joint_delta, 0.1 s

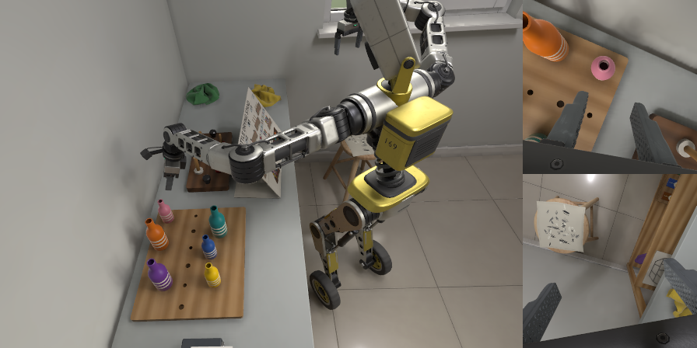R joints 117 41 -104 80 -70 97 -141, 498 -239 362, 0 0 -100, 0 100 0, 110. L joints 59 99 -68 81 -101 71 57, 319 694 211, 11 33 -94, 94 -34 0, 46. Torso joints 418. Base. Camera -495 751 1003, 61 -32 -73, -51 -86 -5

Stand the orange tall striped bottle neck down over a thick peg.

R499500500500500499500500 L556524451444510486437500 B500500500
